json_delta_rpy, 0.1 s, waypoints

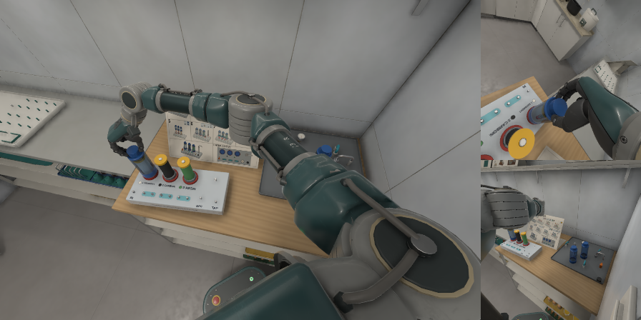R 641 121 213, 1 -1 -100, 24 97 -1, 33, tips 15 22 124, 24 70 125, 6 71 125, -10 40 62, -21 39 56. Base. Head -27 56. Camera 118 -34 738, 50 -25 -83, -45 -89 0

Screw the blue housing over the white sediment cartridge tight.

{"arm": {"position": {"x": 0.5, "y": -0.4, "z": 1.1}, "rotation": {"roll": 0.4, "pitch": 0.0, "yaw": -20.0}, "grip": 0.19, "thumb": {"thumb_x": 1.0, "thumb_y": 16.5, "thumb_z": -3.7}, "index": {"index_x": -1.3, "index_y": -7.9, "index_z": -1.6}, "middle": {"middle_x": -0.3, "middle_y": -8.5, "middle_z": -2.6}, "ring": {"ring_x": 0.0, "ring_y": 0.0, "ring_z": -2.7}, "little": {"little_x": 0.4, "little_y": 0.6, "little_z": -2.2}}, "base": {"forward": 0.1, "left": 0.0, "turn_left": 0.0}, "head": {"pan": 0.1, "tilt": 0.0}}
